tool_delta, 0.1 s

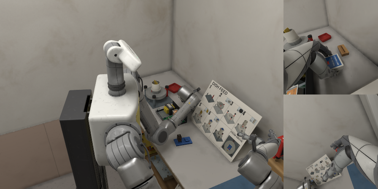R 410 730 804, -10 24 97, 99 12 7, 104, tips 9 -10 133, 25 112 135, 7 113 135, -11 113 131. L 284 1111 1545, 40 91 14, 34 0 -94, 50, tips 13 -18 134, 25 -84 135, 6 -84 135, -11 -45 62. Base. Camera 1165, -2 55 83, 100 4 0

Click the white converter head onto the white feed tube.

R500500500500500500500 L518500465500500500485t504459487i498522495m499522493r500499499 B500500500
